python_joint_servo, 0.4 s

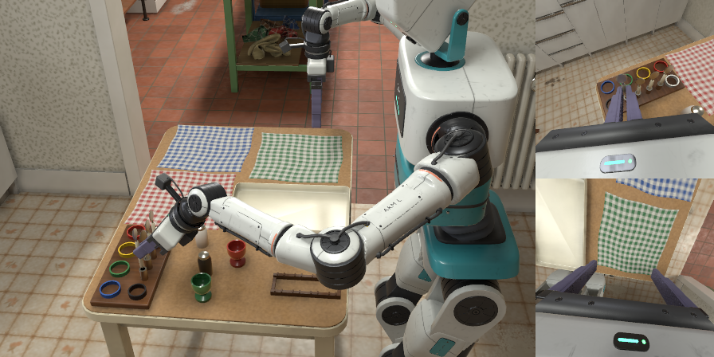R joints 92 74 -79 130 99 -99 57, 331 -298 169, 0 0 -100, 0 -100 0, 128. L joints 73 44 -77 82 -121 47 -152, 703 223 109, 67 -21 -71, -29 -96 0, 8. Torso joints 364. Base. Camera 294 1223 1017, 10 -81 -58, -99 -9 -5
right.servo_j([1.610, 1.297, -1.385, 2.274, 1.725, -1.734, 0.991])
right.gripper.move(0.128)
left.servo_j([1.268, 0.765, -1.347, 1.435, -2.118, 0.827, -2.660])
left.gripper.move(0.008)
torso.move(0.364)
base.move(0.000, 0.000, 0.000)

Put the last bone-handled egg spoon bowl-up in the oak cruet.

left.servo_j([1.251, 0.761, -1.352, 1.425, -2.131, 0.807, -2.656])
left.gripper.move(0.005)
